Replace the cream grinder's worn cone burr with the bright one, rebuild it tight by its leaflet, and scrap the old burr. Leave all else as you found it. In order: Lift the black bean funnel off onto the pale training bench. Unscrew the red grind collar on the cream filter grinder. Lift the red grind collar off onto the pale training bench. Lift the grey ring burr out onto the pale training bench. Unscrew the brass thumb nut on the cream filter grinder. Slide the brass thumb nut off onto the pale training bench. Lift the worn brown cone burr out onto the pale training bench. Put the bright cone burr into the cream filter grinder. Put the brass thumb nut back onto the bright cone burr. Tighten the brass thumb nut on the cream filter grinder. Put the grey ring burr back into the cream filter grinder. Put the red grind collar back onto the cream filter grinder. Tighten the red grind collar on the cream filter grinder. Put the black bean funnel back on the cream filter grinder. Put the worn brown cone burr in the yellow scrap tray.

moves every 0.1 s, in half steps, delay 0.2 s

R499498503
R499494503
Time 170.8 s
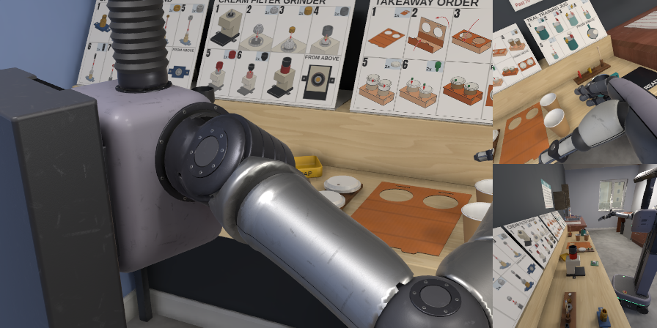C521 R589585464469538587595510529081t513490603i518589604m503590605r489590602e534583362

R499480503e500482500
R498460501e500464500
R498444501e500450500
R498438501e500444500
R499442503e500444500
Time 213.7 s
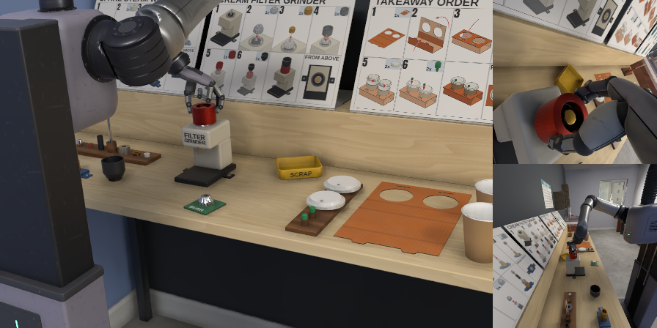C521 R469612642500600500599500511052t512507604i520572605m505571605r491536547e486529592

R498498501500350500500t504534492i498483498
R498498501500350500500
R497498499500356500500
R497494499502384499500
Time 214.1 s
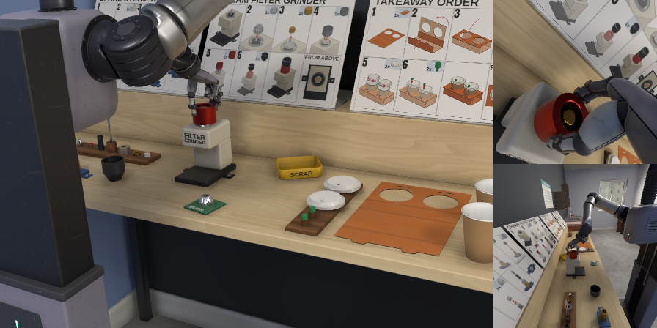C521 R469612642500600499562500579052t513506604i520571605m505571605r491536547e496524581

R497492499503418501500
R498490501503454501500
hold
hold
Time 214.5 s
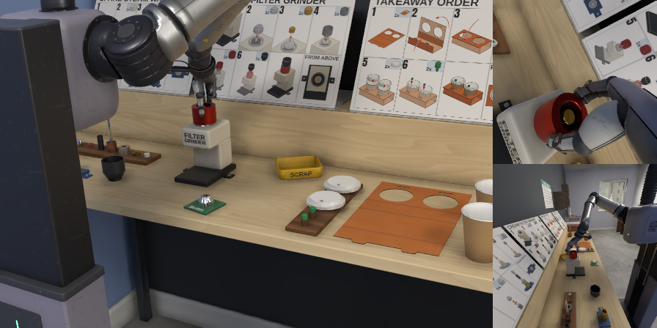C521 R469612642500600500506500600052t514507604i520572605m505571605r491536547e503522571

hold
hold
hold
R497480499
R497462499t501534492i498483498e493474484
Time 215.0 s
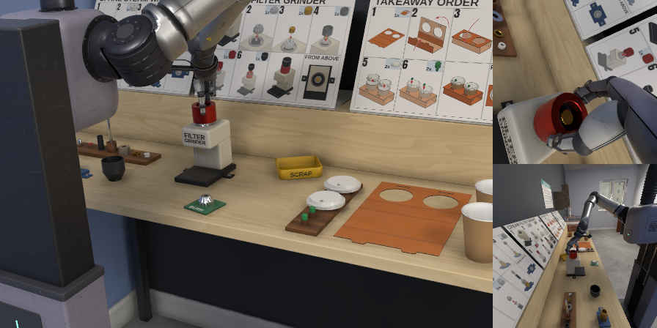C521 R469611643500600500500500600052t514507604i520572605m505571605r491536547e503522570

R497446499e484462479
R492438501499502498500e480458480
R467434510499510498500e466456498
R439442520500520500500e449458523
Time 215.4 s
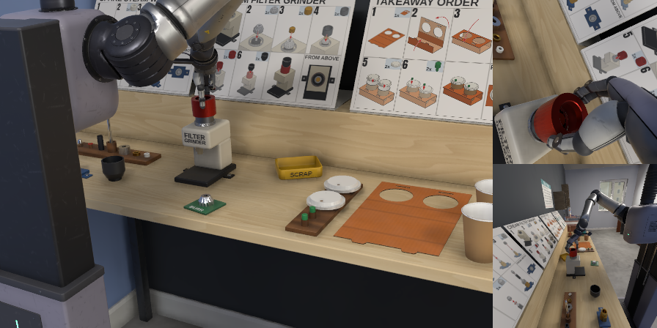C521 R469605643500600500500500600052t513507604i520572605m505571605r491536547e501517567

R407480528500532500500e435478562
R390526529500538500500
R388574524500540500500
R396604518500538500500
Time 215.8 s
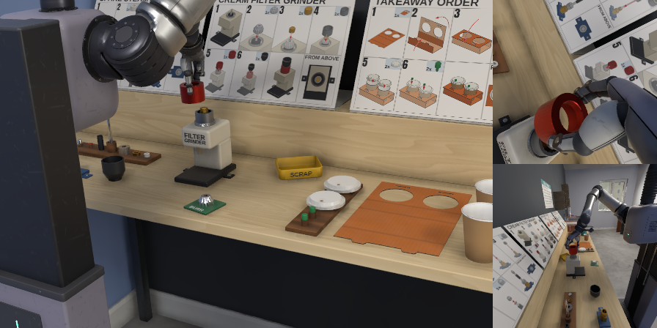C521 R458600646500600500514500599052t513507604i520572605m505571605r491536547e493513574

R410624509502534499500
R420634503502532499500
R431640498503532501500
R440642494503530501500e438618578
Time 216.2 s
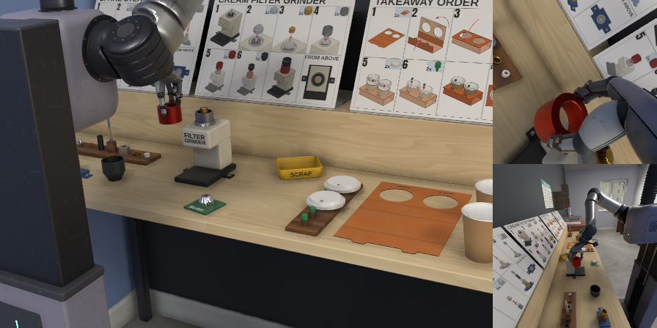C521 R444617648501600499533500595052t513507604i520572605m505571605r491536547e480523592

R454628490501526502500
R466606489500522500500
R479570492
R489536494502508499500
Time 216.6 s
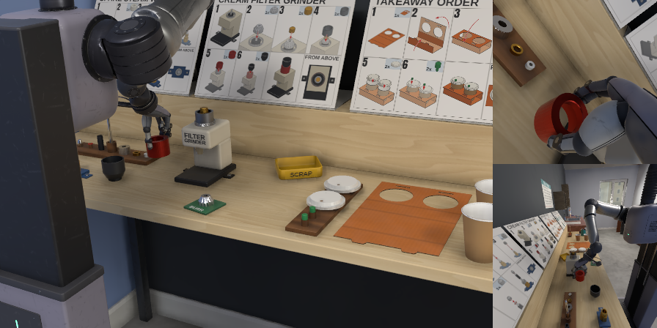C521 R436636648500600499545500589052t513507604i520572605m505571605r491536547e473536601

hold
hold
R499500498
hold
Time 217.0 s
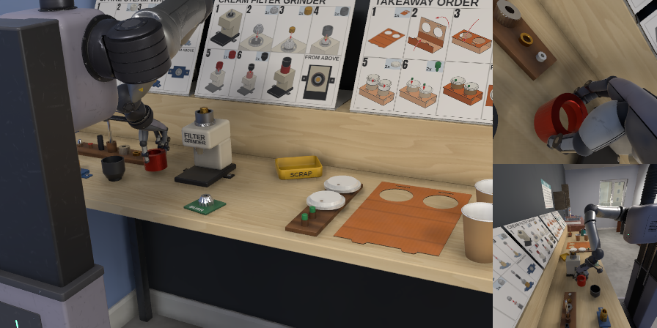C521 R435643647500600500550500587052t513507604i520572605m505571605r491536547e469544604

hold
R500510500500500504500
R500520500499500507500
R502524499
R500522500t500526496i498487499m501488498
R499514498499500503500t500509500i499496500m500496500
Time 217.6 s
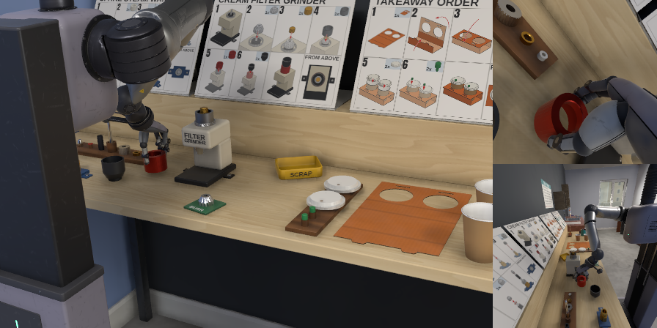C521 R435645647498600500550501587052t513507604i520572605m505571605r491536547e470546604

R499506498t500499500i500501500m500501500
R499500498t501498500i500502500m500502500
Rt501498500i500503500m500503500
Rt500497500i500504500m500504500
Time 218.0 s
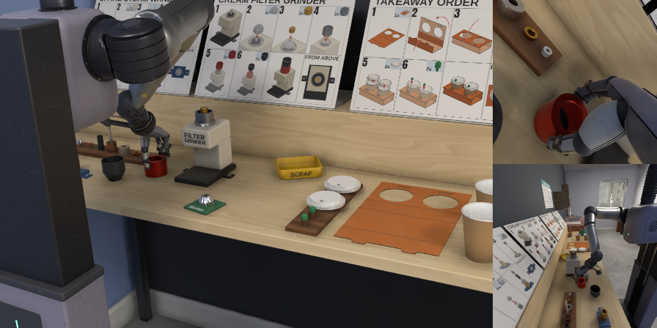C521 R435647647497600499550502587056t512504604i520573605m505573605r491536547e470547604

Rt500489499i500511500m500511500r500499503
Rt500490500r500499504
Rt500494500i500505500m500506500r500499505
R500494500r500499505
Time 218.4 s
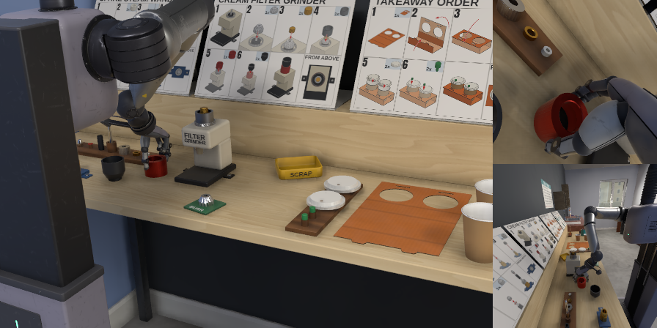C521 R435647647497600499549502587065t513500604i520579606m505578605r491536548e470547604

R500474500
R502446499501500502500t500501500
R514412498508502512500r500500501
R531388495514504522500t500505500i500496500m500496500
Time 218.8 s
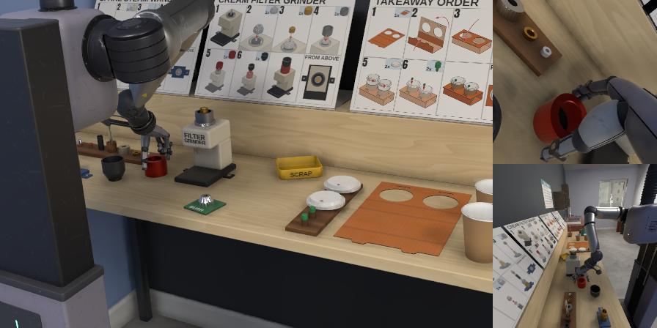C521 R435646647497600499549502587077t513494604i520584605m505584605r491534554e470546604

R549374491523504531500t500505500i500495500m500495500e606418424
R562368488525504537500t500505500m500495500e623426402
R573372483527504541500t500502500m500499500e633444382
R584378478528504542500t500509501i500496501m500496500
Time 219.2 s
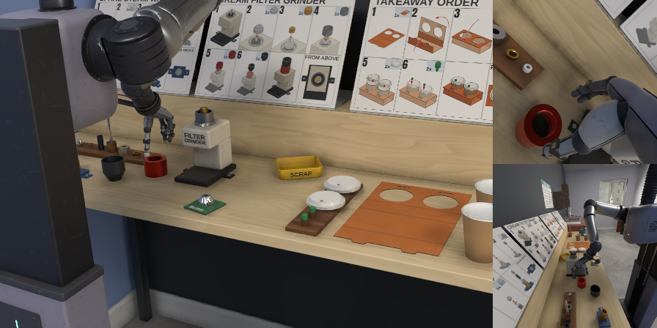C521 R439629647486599507551501586068t513499604i520579606m505580605r491534555e484532594

R597394472528504542500t500502500i500498500m500498500
R610412467528504542500t500511500i500496500m500495500
R622438459527506541500t500498499i500500499m500499500
R627460457526506539500m500501500
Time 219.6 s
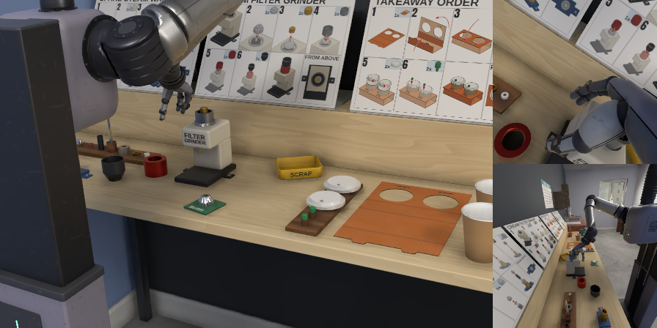C521 R450612645467592520552500585060t513504605i520577606m505577605r491534555e500527578

R617484457522506534500m500502500
R597498463518504525500t500497500m500501500
R563504474512502517500
hold
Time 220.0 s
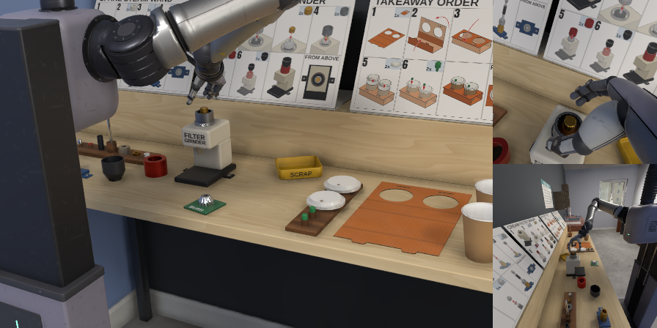C521 R469604639450580533555500584060t513504604i520576605m505577605r491534555e516533551

hold
hold
hold
hold
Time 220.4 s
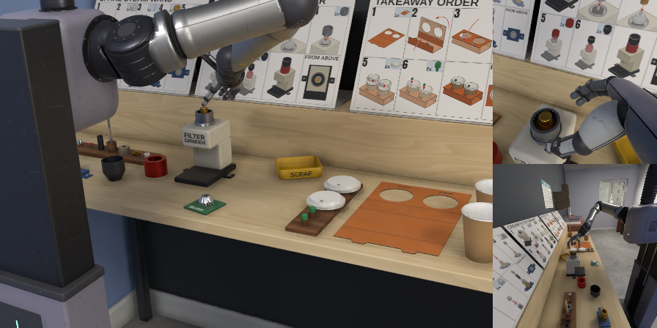C521 R477604636444574537555500583062t513502604i520577605m505577605r491534555e519538541

hold
hold
R499498503
hold
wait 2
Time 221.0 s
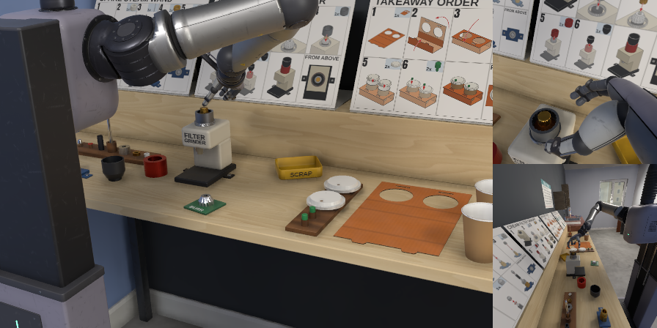C521 R477604636444574537555500583062t513502604i520577605m505577605r491534555e519538541

hold
R488518512t500504500i500498500m500499500
R479536522t500510500i500494500m500495499r500500499
R471548528t500504500i500497500m500498500r501500500
R466550528t500510500i500494501m500494500r500500498
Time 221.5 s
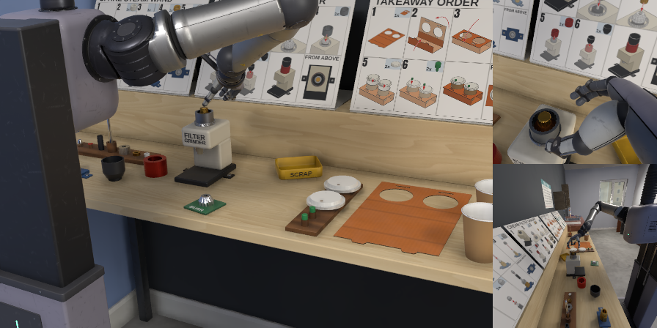C521 R476606637444574537555500583057t513506604i520574605m505575605r491534555e519540543

R466546526t500504500i500494500m500495500r500500501
R466542522t500504500i500495500m500495500
R474530516t500503500i500496500m500495500
Rt500499500i500495500m500495500
